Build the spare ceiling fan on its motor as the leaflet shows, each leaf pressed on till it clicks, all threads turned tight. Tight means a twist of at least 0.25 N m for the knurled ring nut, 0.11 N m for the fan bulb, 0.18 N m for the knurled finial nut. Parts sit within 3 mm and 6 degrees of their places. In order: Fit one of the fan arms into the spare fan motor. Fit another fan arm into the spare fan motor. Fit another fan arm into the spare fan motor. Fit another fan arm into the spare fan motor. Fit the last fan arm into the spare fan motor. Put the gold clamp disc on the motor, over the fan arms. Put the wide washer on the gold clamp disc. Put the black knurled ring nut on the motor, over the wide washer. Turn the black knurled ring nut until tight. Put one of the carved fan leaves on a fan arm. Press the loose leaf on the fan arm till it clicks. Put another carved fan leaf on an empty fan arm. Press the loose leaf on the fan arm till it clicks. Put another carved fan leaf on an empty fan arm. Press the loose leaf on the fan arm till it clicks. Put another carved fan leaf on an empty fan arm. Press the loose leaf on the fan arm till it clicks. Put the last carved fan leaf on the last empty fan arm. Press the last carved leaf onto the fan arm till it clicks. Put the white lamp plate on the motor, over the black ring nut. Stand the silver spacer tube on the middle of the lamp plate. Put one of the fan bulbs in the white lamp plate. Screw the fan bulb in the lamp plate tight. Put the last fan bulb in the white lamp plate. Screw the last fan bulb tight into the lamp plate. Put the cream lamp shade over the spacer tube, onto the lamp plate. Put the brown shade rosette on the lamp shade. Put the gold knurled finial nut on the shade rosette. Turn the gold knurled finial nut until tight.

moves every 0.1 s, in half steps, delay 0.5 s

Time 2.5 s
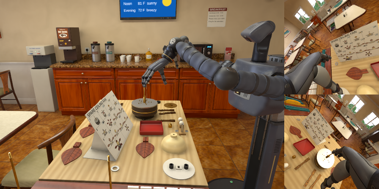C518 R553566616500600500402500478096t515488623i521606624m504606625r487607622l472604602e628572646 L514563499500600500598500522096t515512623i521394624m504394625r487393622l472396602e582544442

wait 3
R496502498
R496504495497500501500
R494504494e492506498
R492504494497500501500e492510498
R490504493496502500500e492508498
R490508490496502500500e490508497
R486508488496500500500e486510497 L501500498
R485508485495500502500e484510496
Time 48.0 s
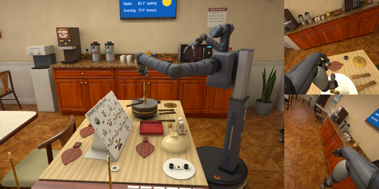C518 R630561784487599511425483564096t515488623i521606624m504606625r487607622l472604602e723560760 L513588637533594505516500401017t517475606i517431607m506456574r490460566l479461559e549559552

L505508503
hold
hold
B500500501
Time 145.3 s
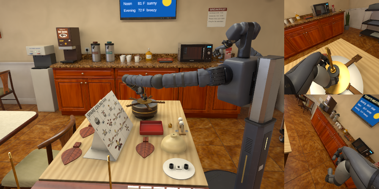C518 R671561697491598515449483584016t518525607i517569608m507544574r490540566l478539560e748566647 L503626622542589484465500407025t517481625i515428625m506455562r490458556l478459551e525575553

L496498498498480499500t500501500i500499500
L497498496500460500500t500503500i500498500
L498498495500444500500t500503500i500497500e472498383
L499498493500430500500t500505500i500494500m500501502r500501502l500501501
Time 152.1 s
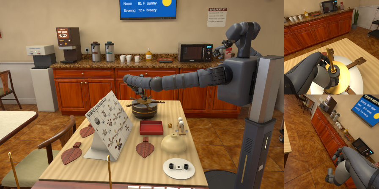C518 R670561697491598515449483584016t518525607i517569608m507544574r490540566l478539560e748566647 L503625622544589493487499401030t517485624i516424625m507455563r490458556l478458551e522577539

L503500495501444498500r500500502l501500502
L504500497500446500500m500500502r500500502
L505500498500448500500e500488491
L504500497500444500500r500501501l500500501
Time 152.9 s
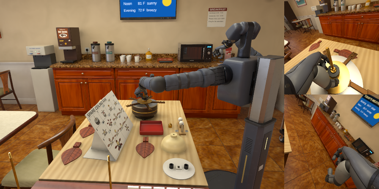C518 R670561697491598515449483584016t518525607i517569608m507544574r490540566l478539560e748566647 L503625621531589533573500432034t515487624i515420625m507456574r490458564l479461559e520568510

L508502502500396500500
L509500505499392502500
L509502505497398501500e522522629
L509502505498416499500
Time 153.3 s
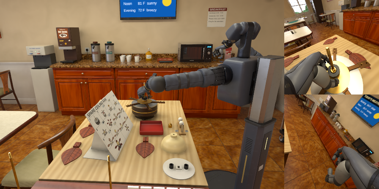C518 R670561697491598515449483584016t518525607i517569608m507544574r490540566l478539560e748566647 L504625621513589543596499472034t515487624i515420625m507456574r490460565l478461559e520569513

L505500503498440499500
L505502498498470499500
hold
L499500497498498499500
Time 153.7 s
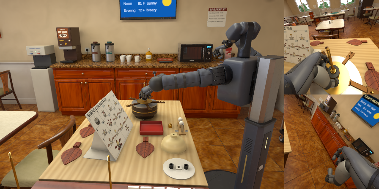C518 R670561697491598515449483584016t518525607i517569608m507544574r490540566l478539560e748566647 L504625621480589542590499545034t515487624i515420625m507456574r490460566l478461560e520574534

hold
hold
hold
L500502500t500497500i500502500
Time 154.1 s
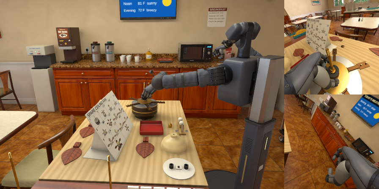C518 R670561697491598515449483584016t518525607i517569608m507544574r490540566l478539560e748566647 L504625621464589529561499579034t515487624i515420625m507456574r490460566l478461560e525577550

Lt500495500i500505500
L500502500t500495500
L500502500500504500500t500496500i500504500
L498502499500526500500t500501500i500504500
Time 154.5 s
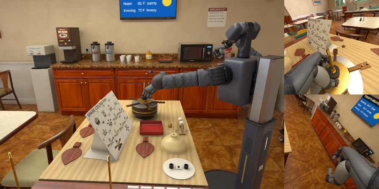C518 R670561697491598515449483584016t518525607i517569608m507544574r490540566l478539560e748566647 L504625621464589528560500580034t515487624i515420625m507456574r490460566l478461560e525577550

L496502495500552500500t500498500i500502500
L492502494500578500500t500490498i501510498m500500498r500500498l501500498e475476407
L491500495500598500500t501481496i502517496m500500497r500500497e476468383
L490498497500606500500t500479496i502518496m500500497r500500497l501500497
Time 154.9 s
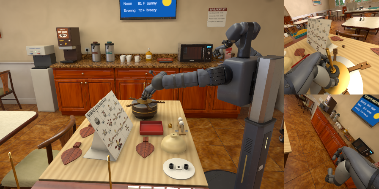C518 R670561697491598515449483584016t518525607i517569608m507544574r490540566l478539560e748566647 L504625621464589528560500580029t515484624i515424625m507456574r490460566l478461560e525577550

L492498498501606498500t500478495i502518496m500500497r500500497
L492498498501596498500m500500497r500500497l500500498
L493500501501586498500t500480496i502519496m500500497r500500497l500500498e503476438
L493500501500576500500m500500497r500500497l500500498
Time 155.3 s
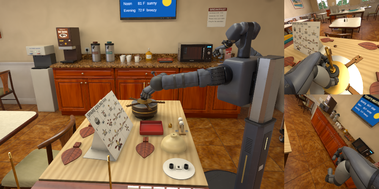C518 R670561697491598515449483584016t518525607i517569608m507544574r490540566l478539560e748566647 L504626621476589538585500553026t516483624i515427625m507456574r490460566l479461559e521575539

L493498501502564501500
L495500502503554499500i503520495m500500497r500499497l500499498
L495500502501550498500
L495500502500550500500m500500497l500499498
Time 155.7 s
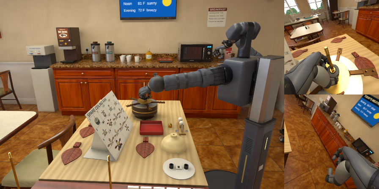C518 R670561697491598515449483584016t518525607i517569608m507544574r490540566l478539560e748566647 L504626621509589544598499481024t516481624i515427625m507456570r490460562l479461556e520570515

L494500503500552500500
L494498503500554500500m500499498r499499499l500499499
L495498504501556498500e500536543
L494498506499558497500
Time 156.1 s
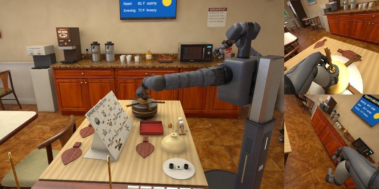C518 R671561697491598515449483584016t518525607i517569608m507544574r490540566l478539560e748566647 L504626622529589535577500436024t516480624i515427625m507456566r490460558l479460553e520567511

L496500507499566497500t499480495r500498499
L498500508500574500500
L499498506501576498500
L499498506501566498500
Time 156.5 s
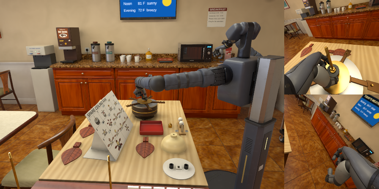C518 R671561697491598515449483584016t518525607i517569608m507544574r490540566l478539560e748566647 L503626622539590521547500412025t516481624i516427625m507456563r490459557l478459552e520569515

L500498504500552500500
L501498503498532499500
hold
hold
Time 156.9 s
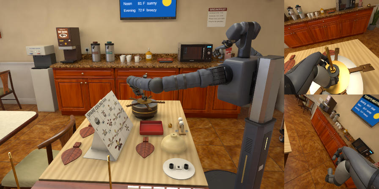C518 R671561697491598515449482584016t518525607i517569608m507544574r490540566l478539560e748566647 L503626622545589500500499400025t517481624i516427625m507455563r490457556l478458551e520576532

hold
L500496500t499489498i501511498
L499496502500496500500t500499500i500501500
L498496499500480500500t500501500i500499500
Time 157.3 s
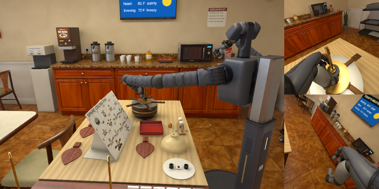C518 R671561697491598515449483584016t518525607i517569608m507544574r490540566l478539560e748566647 L503626622542589483463500407025t517481624i516427625m507455563r490457556l478458551e526575554

L497494496500460500500t500502500i500497500
L497496494501444498500t500502500i500496500
L499498493501430498500t500504500i500495500m500501502r500501502l500500501
L502498492500422500500m500501506r500502504l501502503
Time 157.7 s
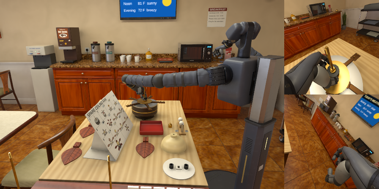C518 R670561697491598515449483584016t518525607i517569608m507544574r490540566l478539560e748566647 L503626622542589482462500407025t516481624i516427625m507455563r490457556l478458551e526575555

L504498493500426500500t499502500i499498500m500500507r500503505l501503504e492468400
L505498496503436499500t499500500i499499500m500500506r500501506l501503504
L503500495503440499500m500500505r500500504
L502500496501442498500m500501504r500499503l500500502
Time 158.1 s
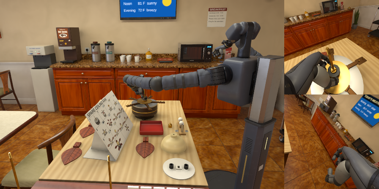C518 R670561697491598515449483584016t518525607i517569608m507544574r490540566l478539560e748566647 L503626622545589494487499401030t516484625i516424625m507455563r490457556l478458551e522577538

L502500496501444498500r500500502
L504498497500446500500r500500502l501500502
L505500496500448500500e501490489
L504500497500444500500r500501501l500500501
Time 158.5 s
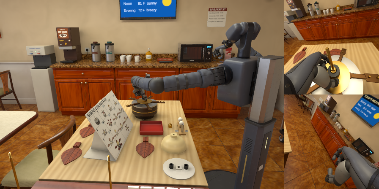C518 R671561697491598515449483584016t518525607i517569608m507544574r490540566l478539560e748566647 L503625622541589517539499408035t515487625i515420625m507456570r490460561l479461555e520572517

L504500497500436500500l500499501
L504500500500426500500
L504498500500416500500e495514556
L506500501500404500500
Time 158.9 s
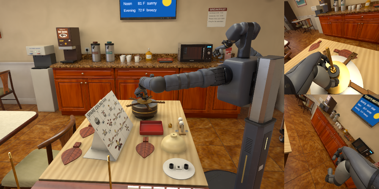C518 R670561697491598515449483584016t518525607i517569608m507544574r490540566l478539560e748566648 L503625621531589533573499432034t515487625i515420625m507457574r490459565l479462558e520568510

L508500502499396502500
L510502503499392502500e512522631
L509500505498398499500
L507500504498416499500
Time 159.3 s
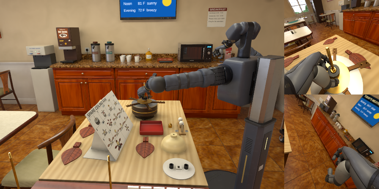C518 R670561697491598515449483584016t518525607i517569608m507544574r490540566l478539560e748566647 L504625621513589543596499472034t515487625i515420625m507457574r490460566l479461559e520569513

L506502501498440499500
L504502500498470499500
hold
hold
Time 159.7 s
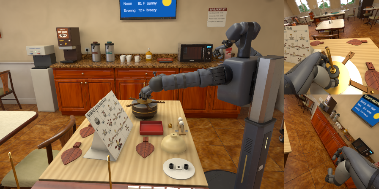C518 R670561697491598515449483584016t518525607i517569608m507544574r490540566l478539560e748566647 L504625621480589542590499545034t515487625i515420625m507457574r490460566l479461559e520574534

hold
Lt500495500i500505500
L500502500
Lt500495500i500505500
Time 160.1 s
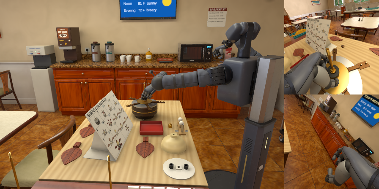C518 R670561697491598515449483584016t518525607i517569608m507544574r490540566l478539560e748566647 L504625621464589529561499579034t515487625i515420625m507457574r490460566l479461559e525577550

L498502499500504500500t499500500i500505500
L496502498500524500500t500499500i500501500
L496502495500550500500t500491499i501508499m500500499r500500499l500500499
L494502494500578500500t501483497i502515497m500500497r500500497l500500497e476478410
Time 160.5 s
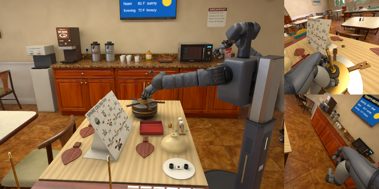C518 R670561697491598515449483584016t518525607i517569608m507544574r490540566l478539560e748566647 L504625621464589528561500579030t515485625i515422625m507457574r490460566l479461559e525577550

L491500495500598500500t501479496i502519496l501500497e476470383
L491500495500606500500m500500497r500500497e485472374
L490500497500604500500t501478495i503519495m500500497r500500497l501499498e495474382
L492498498500576500500t500478495m500500497l501500498
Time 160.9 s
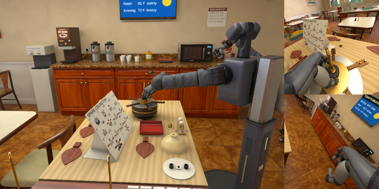C518 R671561697491598515449483584016t518525607i517569608m507544574r490540566l478539560e748566647 L504626621468589532570500571028t515483625i515425625m507457574r490460566l479461559e524577548

L496498500502544501500m500500497r500500497l500500498
L497498501502528501500t499479495m500500497l500500498
L496498500501526498500m500500497r500499497l500500498
L496500500501526498500
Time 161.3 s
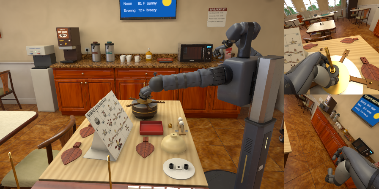C518 R671561697491598515449483584016t518525607i517569608m507544574r490540566l478539560e748566647 L504626621497589545600500508024t516481625i515427625m507457570r490460562l479461556e520572525

L496500500500526500500m500499498l500499499e500486491
L497498501500526500500
L497498501500524500500r499499499l500499499
L497500501500532500500
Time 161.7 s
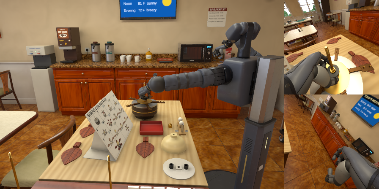C518 R670561697491598515449483584016t518525607i517569608m507544574r490540566l478539560e748566647 L504626621512589544596500474024t516481625i516427625m507457566r490460559l479460553e520569514

L496500500500542500500
L496500500500548500500m500499499r500499499l500499499
L495500502500550500500
L496500503500546500500
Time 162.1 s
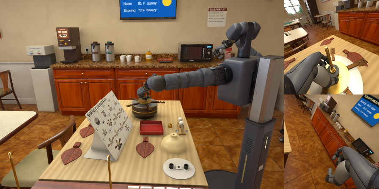C518 R670561697491598515449483584016t518525607i517569608m507544574r490540566l478539560e748566647 L503626621521589540590499455025t516481625i516427625m507456564r490459557l479460552e520567512

L496500503502534501500
L497500501500522500500
L497498501500518500500
L497498501500518500500
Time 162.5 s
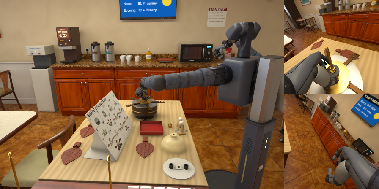C518 R670561697491598515449483584016t518525607i517569608m507544574r490540566l478539560e748566647 L503626621532589532571499430025t516481624i516427625m507455563r490458556l478459551e520566511

L497500501500518500500
L497500501500518500500
L497498501500520500500e500518516
L499498502500520500500
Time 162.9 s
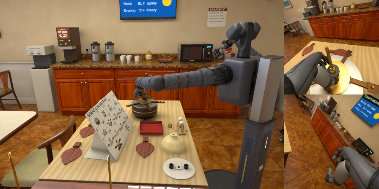C518 R671561697491598515449483584016t518525607i517569608m507544574r490540566l478539560e748566647 L503626622538589524553500415025t517481625i516427625m507455563r490458556l478458551e520568514

L499500502500518500500
L497498501498518499500e501516519
L499498502498518499500
L498500504500532500500
